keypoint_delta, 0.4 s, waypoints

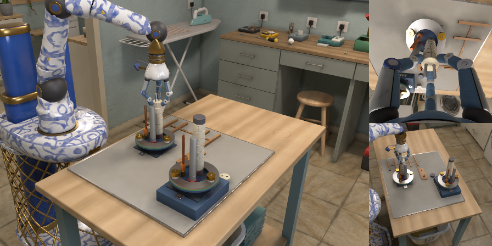R -93 512 1208, -1 100 -1, 88 1 47, 32, tips 0 -24 146, 20 11 146, -21 12 146. Base. Camera 1538, 1 45 90, 100 -1 0

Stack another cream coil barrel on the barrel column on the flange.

R500492499496501499504501503t500499500i501501500m498501500 B500500500
